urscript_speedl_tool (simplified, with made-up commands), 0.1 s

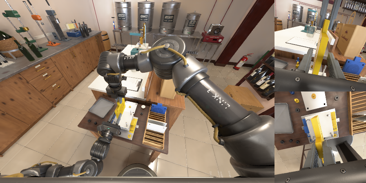R -119 474 373, 0 100 0, 97 0 -26, 13. L -134 543 313, 26 0 97, 97 0 -26, 36. Base. Head 0 46. Camera 1617, 0 72 70, 100 0 0

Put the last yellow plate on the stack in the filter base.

right: speedl(in_tool([0.000, 0.000, 0.000, 0.00, 0.00, 0.00]), a=5)
right: rq_move(255)
left: speedl(in_tool([-0.002, -0.002, 0.005, 0.00, 0.00, 0.00]), a=5)
left: rq_move(255)
set_base([0.000, 0.000, 0.00])
set_head([0.00, 0.00])
